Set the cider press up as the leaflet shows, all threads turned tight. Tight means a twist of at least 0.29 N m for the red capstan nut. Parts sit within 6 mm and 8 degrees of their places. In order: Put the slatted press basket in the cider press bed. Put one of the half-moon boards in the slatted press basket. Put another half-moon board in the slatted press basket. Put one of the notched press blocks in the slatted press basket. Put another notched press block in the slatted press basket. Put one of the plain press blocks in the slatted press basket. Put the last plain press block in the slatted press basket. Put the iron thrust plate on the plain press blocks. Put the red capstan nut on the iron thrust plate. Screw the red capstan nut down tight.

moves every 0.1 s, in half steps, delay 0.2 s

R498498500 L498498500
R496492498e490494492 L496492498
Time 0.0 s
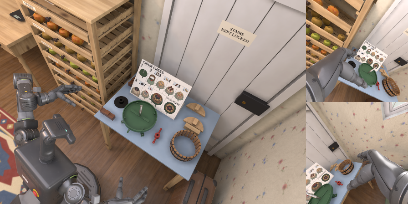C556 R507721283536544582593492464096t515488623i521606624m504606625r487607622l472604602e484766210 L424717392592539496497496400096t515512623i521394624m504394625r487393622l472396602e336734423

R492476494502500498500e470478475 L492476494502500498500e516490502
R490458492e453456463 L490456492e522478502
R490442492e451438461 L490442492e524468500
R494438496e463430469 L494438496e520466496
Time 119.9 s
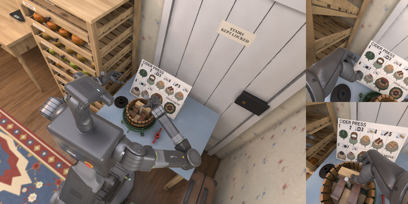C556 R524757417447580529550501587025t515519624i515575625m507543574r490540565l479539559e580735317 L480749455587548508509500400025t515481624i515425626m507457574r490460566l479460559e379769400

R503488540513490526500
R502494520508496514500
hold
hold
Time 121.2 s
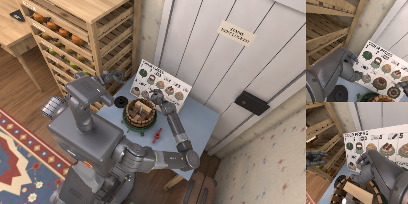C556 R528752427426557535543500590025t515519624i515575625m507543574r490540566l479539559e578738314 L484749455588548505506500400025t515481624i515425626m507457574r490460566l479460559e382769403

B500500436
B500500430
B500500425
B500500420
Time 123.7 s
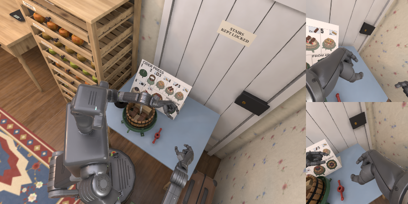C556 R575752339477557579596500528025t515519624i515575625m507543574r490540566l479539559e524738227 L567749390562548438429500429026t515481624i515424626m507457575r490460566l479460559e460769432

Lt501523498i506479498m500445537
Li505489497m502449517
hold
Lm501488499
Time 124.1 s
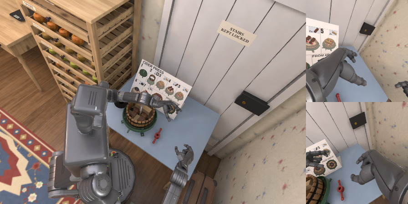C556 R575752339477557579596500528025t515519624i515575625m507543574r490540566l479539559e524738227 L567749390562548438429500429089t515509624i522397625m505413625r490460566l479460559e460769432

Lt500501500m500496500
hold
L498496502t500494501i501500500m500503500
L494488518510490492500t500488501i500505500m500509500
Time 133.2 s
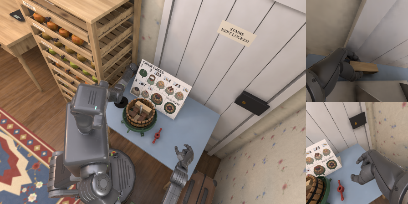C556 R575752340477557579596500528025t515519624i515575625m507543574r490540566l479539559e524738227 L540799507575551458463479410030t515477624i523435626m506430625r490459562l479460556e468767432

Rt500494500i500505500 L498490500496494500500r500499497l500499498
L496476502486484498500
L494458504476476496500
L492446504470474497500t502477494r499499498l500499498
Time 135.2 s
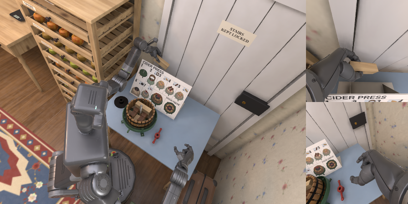C556 R575752340477557579596500528034t515513624i515580625m507543574r490540566l479539559e524738227 L544737502560575471474484405030t515477625i523435625m507431625r490458556l478458551e473752447

L510428376556472479500
L509450364557484471500
R494492510498500498500t500501500i500499500 L509478362547508465500
R485482532492498496500t501507500i501494500 L509504366535530459500
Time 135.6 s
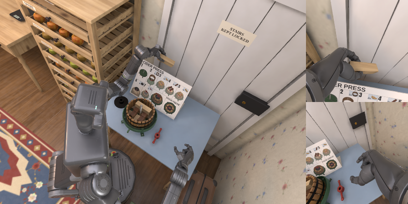C556 R575752340477557579596500528034t515513624i515580625m507543574r490540566l479539559e524738227 L548720484571571503489516402030t515477625i523435625m507431625r490458556l478458551e476756441

R477468562486494494500t500503500i500498500 L506526372519550460500
R468458583480492492500t501504500i501496500 L504542378503562464500
R464450597478492492500t500499500i500501500 L504548384487566474500e405538456
R462448601476492492500 L504552388474564487500e420518480
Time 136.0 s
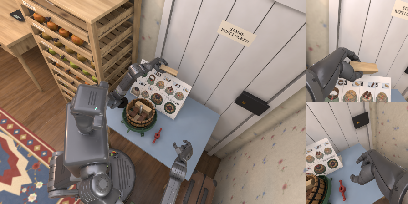C556 R572748347476562574595500531028t515517624i515577625m507543574r490540566l479539559e528738231 L550720458587550498476539411030t515477625i523435625m507431625r490458556l478458551e465772425

R464448601476492490500t500498500i500502500 L506552386466560505500e448502503
R464448601476492490500 L506550380460556521500
R464450599478492490500t500498500i500502500 L506546384461550537500
R462450599478492490500e540436625 L506538386467544551500
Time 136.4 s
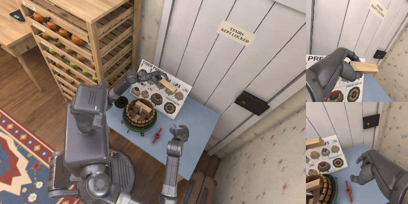C556 R565739366477575562593499536029t515516624i515577625m507543574r490540566l479539559e541734251 L550730434580541456444526422030t515477625i523435625m507431625r490458556l478458551e450778419

R462450599476492490500t500498500i500502500 L506530402475534556500
R464450595476492490500 L503520424483524548500
R466456583480492492500 L501514454491516534500
R473464567486494494500 L498504476
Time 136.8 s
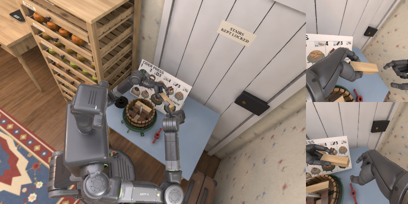C556 R559731385479585549591499541032t515514624i515579625m507543574r490540566l479539559e549723275 L550738413551549430423490437030t515477625i523435625m507431625r490458556l478458551e455774426

R481476542492496496500 L496498492500502506500
R490486516496498498500
R496494500
hold
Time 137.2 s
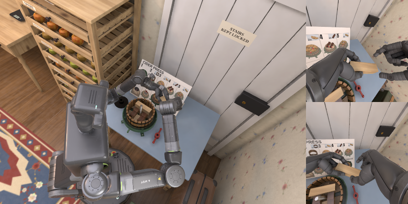C556 R555725397480590540590500544033t515514624i515580625m507543574r490540566l479539559e550713293 L550739409542553426422480441030t515477625i523435625m507431625r490458556l478458551e460771430

L500498498
hold
hold
R498498498
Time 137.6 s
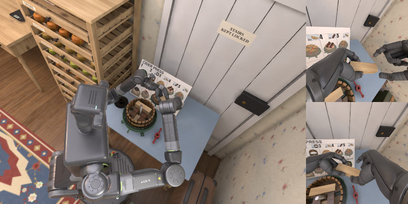C556 R555725397480590539590500545033t515514624i515580625m507543574r490540566l479539559e549712293 L550739409542553426422480441030t515477625i523435625m507431625r490458556l478458551e460770430

hold
Li499511497m499511496r500499500
hold
R498496496
R498496494 L498498496
hold
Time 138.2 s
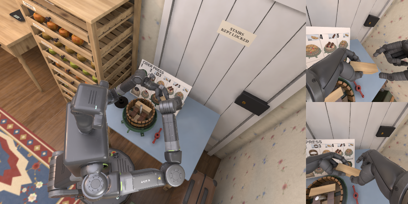C556 R555725397480590539590500545033t515514624i515580625m507543574r490540566l479539559e549712293 L550739409542553426422480441030t515477625i524435626m506431625r490457556l478458551e460770430

hold
hold
R502516498502498502500
R506534500502496504500t500503500i500497500
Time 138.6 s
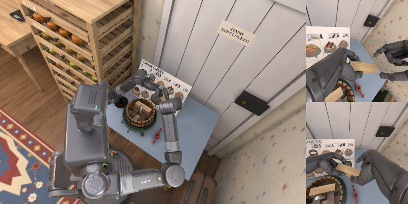C556 R555725397480590539590500545033t515514624i515580625m507543574r490540566l479539559e550712293 L550739409542553426422480441030t515477625i524435626m506431625r490457556l478458551e460771430

R506552498502494504500t500504500
R504552498502496504500t501510499i501491499m500500498r500501498l500501498e498530488
R500546498t500501500i500499500m500501500r500500501l500501500
R498532498t500507499i500492499m500500499r500500499l500500499 L498496498
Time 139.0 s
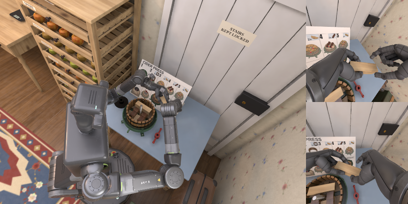C556 R555732397477589540588502547029t515516624i515577625m507543574r490540566l479539559e549716292 L550739409542553426422480441030t515477625i524435626m506431625r490457556l478458551e460771430

R496516498t499497501i499503501m500500501r500500501l500500501
hold
R498498498
Rt500503500i500497500r500500501l501500501
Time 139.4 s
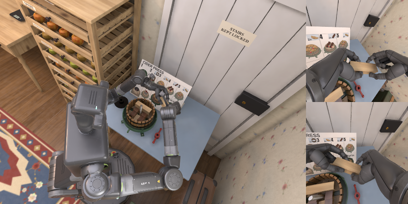C556 R555738397476588540588502547023t515520624i515573625m507543573r490540565l478539559e549720290 L550739409542553426422480441030t515477625i524435626m506431625r490457556l478458551e461771430

Rt500506500i500494500
Rt500506500i500494500
Rt500505500i500494500
Rt500505500i500496500
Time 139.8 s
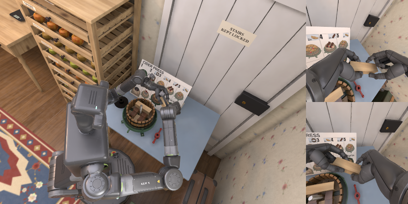C556 R556738397476588540588502547021t515522625i515572626m507543574r490540566l479539560e549720290 L550739409542553426422480441030t515477625i524435626m506431625r490457556l478458551e461771430

Rt500501499i500497499
Rt501508498i501490498m500500499r500500499l500500499
Rt502516496i503482495m500500497r500500497l500500497
Rt502522494i503477493
Rm500500497r500500497
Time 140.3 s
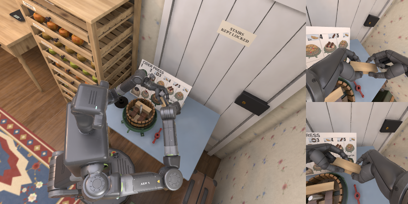C556 R556738397476588540588502547017t515524624i515570626m507543574r490540566l479539560e549720290 L550739409542553426422480441030t515478625i524435626m506431625r490457556l478458551e461771430

Rt502522494i503478493m500500497r500500497l501500498
Rm500500497l501501498
Rm500500497r500500497l501501498
Rm500500497r500500497l500500498
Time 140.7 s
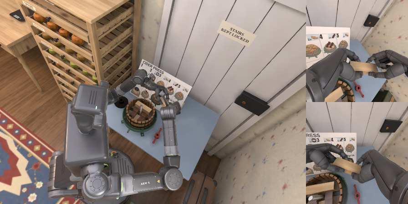C556 R555738397476588540588502547016t515525624i515569625m507543570r490540563l479539557e549720290 L550739409542553426422480441030t515478625i524435626m506431625r490457556l478458551e461771430

Lt501488498i499505499m500505499
Rm500500497r500501497l500500498 Lt500499500i500501500m500501500
Lt500501500i500499500m500499500
Lt500501500i500498500m500498500
Rm500501498r499501498l500501498 Lt500501500i500498500m500498500
